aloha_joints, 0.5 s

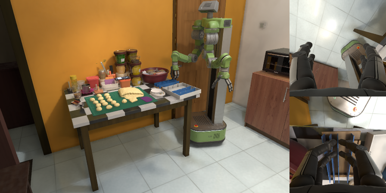R joints -35 -22 64 70 122 145 42, 388 16 74, 1 0 -100, -42 91 0, 5, tips 18 -10 146, 18 10 147, -18 10 146, -18 -10 146. L joints 87 -22 81 57 66 -155 113, 103 589 137, 0 0 -100, 69 -72 0, 126, tips 18 74 147, 18 -74 147, -18 -74 147, -18 74 147. Torso joints 677. Base. Camera 853 2129 754, -5 -92 -39, -100 7 -4
[1.513, -0.384, 1.406, 0.996, 1.154, -2.707, 1.976, 1.00, 0.018, 0.074, 0.147, 0.018, -0.074, 0.147, -0.018, -0.074, 0.147, -0.018, 0.074, 0.147, -0.609, -0.388, 1.114, 1.226, 2.128, 2.530, 0.737, 0.04, 0.018, -0.010, 0.146, 0.018, 0.010, 0.147, -0.018, 0.010, 0.146, -0.018, -0.010, 0.146, 0.677, 0.000, 0.000, 0.000]

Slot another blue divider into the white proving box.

[1.513, -0.385, 1.406, 0.997, 1.154, -2.707, 1.976, 1.00, 0.018, 0.074, 0.147, 0.018, -0.074, 0.147, -0.018, -0.074, 0.147, -0.018, 0.074, 0.147, -0.610, -0.353, 1.043, 1.234, 2.171, 2.474, 0.782, 0.04, 0.018, -0.011, 0.147, 0.018, 0.010, 0.146, -0.018, 0.010, 0.146, -0.018, -0.011, 0.146, 0.677, 0.000, 0.000, 0.000]
